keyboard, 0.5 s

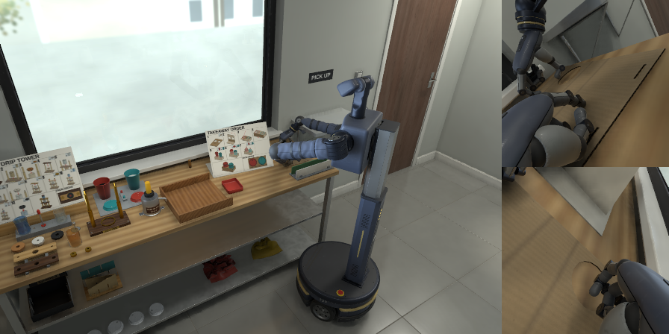R 257 1205 2302, -4 99 12, -93 0 -36, 31, tips 16 15 108, 16 79 109, 6 43 74, -10 40 66, -21 39 59. L 272 1235 2087, 17 93 31, -20 34 -92, 0, tips 33 -78 94, 29 -113 120, 6 -40 64, -10 -37 59, -22 -38 54. Base. Camera 2041, 0 51 86, 100 -1 0

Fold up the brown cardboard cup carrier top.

R> d2 L> d3 s8 index 0 4 2
